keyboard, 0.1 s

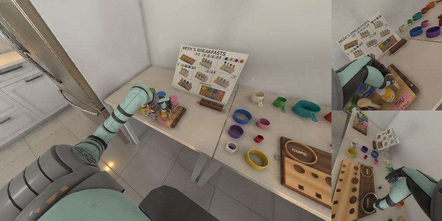R 657 250 7, 0 100 0, -25 0 97, 64, tips 12 1 105, 18 78 105, 4 78 105. L -20 436 398, 23 97 -9, -65 8 -76, 1, tips 14 -32 104, 17 -45 105, 4 -45 105. Base. Head 33 40. Camera 1341, -6 74 67, 100 9 0

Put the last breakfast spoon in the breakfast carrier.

L> x1 thumb -1 1 1
